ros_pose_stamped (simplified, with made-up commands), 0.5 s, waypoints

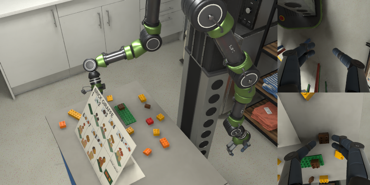R 406 -187 846, 0 0 -100, 7 -100 0, 40, tips 0 -29 145, 12 29 146, -12 29 146. L -239 262 684, -2 0 -100, -99 13 2, 46, tips 0 32 145, 12 -31 147, -12 -31 147. Base. Camera 551 972 1985, -23 -70 -68, -95 33 -2
right_pose: {position: {x: 0.4064, y: -0.1870, z: 0.8460}, orientation: {x: -0.999, y: -0.033, z: 0.001, w: 0.001}}
right_gripper: {position: 0.0404}
right_thumb: {thumb_x: 0.0000, thumb_y: -0.0288, thumb_z: 0.1451}
right_index: {index_x: 0.0115, index_y: 0.0287, index_z: 0.1463}
right_middle: {middle_x: -0.0115, middle_y: 0.0287, middle_z: 0.1463}
left_pose: {position: {x: -0.2390, y: 0.2622, z: 0.6838}, orientation: {x: 0.658, y: -0.753, z: -0.007, w: 0.006}}
left_gripper: {position: 0.0462}
left_thumb: {thumb_x: 0.0000, thumb_y: 0.0322, thumb_z: 0.1453}
left_index: {index_x: 0.0115, index_y: -0.0311, index_z: 0.1468}
left_middle: {middle_x: -0.0115, middle_y: -0.0311, middle_z: 0.1468}
base: {forward: 0.0000, left: 0.0000, turn_left: 0.000}

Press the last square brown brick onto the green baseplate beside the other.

right_pose: {position: {x: 0.4054, y: -0.1879, z: 0.8227}, orientation: {x: -0.999, y: -0.033, z: 0.001, w: 0.001}}
right_gripper: {position: 0.0259}
right_thumb: {thumb_x: 0.0000, thumb_y: -0.0212, thumb_z: 0.1449}
right_index: {index_x: 0.0115, index_y: 0.0232, index_z: 0.1463}
right_middle: {middle_x: -0.0115, middle_y: 0.0232, middle_z: 0.1463}
left_pose: {position: {x: -0.2391, y: 0.2623, z: 0.6837}, orientation: {x: 0.658, y: -0.753, z: -0.007, w: 0.007}}
left_gripper: {position: 0.0459}
left_thumb: {thumb_x: 0.0000, thumb_y: 0.0318, thumb_z: 0.1453}
left_index: {index_x: 0.0115, index_y: -0.0310, index_z: 0.1471}
left_middle: {middle_x: -0.0115, middle_y: -0.0310, middle_z: 0.1471}
base: {forward: 0.0001, left: 0.0000, turn_left: 0.000}
